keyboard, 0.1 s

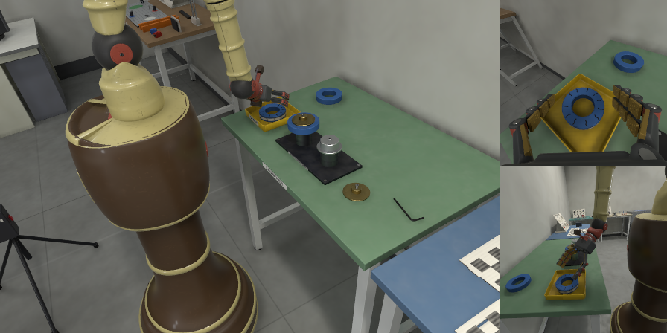R 2 699 1303, 32 60 73, 92 -1 -39, 118. Base. Camera 782, -7 62 78, 99 11 0

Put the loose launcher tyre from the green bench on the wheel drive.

> d16 r1 w6 e1
